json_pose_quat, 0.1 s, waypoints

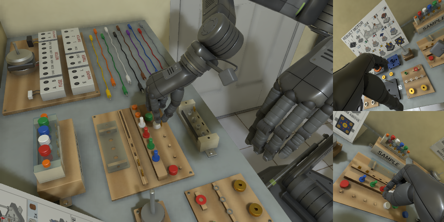R 600 -229 88, 9 -3 -100, 95 -29 10, 0, tips 15 40 124, 17 53 126, 6 43 67, -10 41 60, -21 40 54. L 530 12 240, 0 0 -100, -100 0 0, 96, tips 15 12 123, 21 -106 124, 4 -106 125, -13 -107 122, -28 -104 102. Camera 825 158 517, -39 -63 -67, -86 51 2
{"right": {"position": [0.600, -0.229, 0.088], "rotation": [0.040, 0.803, 0.594, 0.030], "gripper": 0.000, "thumb": [0.015, 0.040, 0.124], "index": [0.017, 0.053, 0.126], "middle": [0.006, 0.043, 0.067], "ring": [-0.010, 0.041, 0.060], "little": [-0.021, 0.040, 0.054]}, "left": {"position": [0.530, 0.012, 0.240], "rotation": [0.000, 0.707, -0.707, -0.001], "gripper": 0.096, "thumb": [0.015, 0.012, 0.123], "index": [0.021, -0.106, 0.124], "middle": [0.004, -0.106, 0.125], "ring": [-0.013, -0.107, 0.122], "little": [-0.028, -0.104, 0.102]}}

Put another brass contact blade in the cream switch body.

{"right": {"position": [0.537, -0.238, 0.078], "rotation": [0.037, 0.803, 0.594, 0.024], "gripper": 0.001, "thumb": [0.016, 0.048, 0.122], "index": [0.017, 0.044, 0.123], "middle": [0.006, 0.043, 0.066], "ring": [-0.010, 0.041, 0.058], "little": [-0.021, 0.040, 0.053]}, "left": {"position": [0.531, 0.012, 0.240]}}
